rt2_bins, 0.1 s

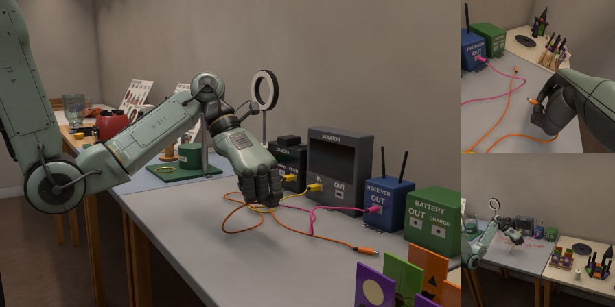R 514 169 70, 16 11 -98, 59 -81 1, 0, tips 23 45 128, 25 67 131, 8 54 76, -14 52 67. Base. Camera 581 -569 346, -17 96 -22, 98 18 -2

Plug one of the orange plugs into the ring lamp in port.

0 117 144 128 128 129 140 255 128 128 128 128 128 128 128 128 128 128 128 128 128 128 128
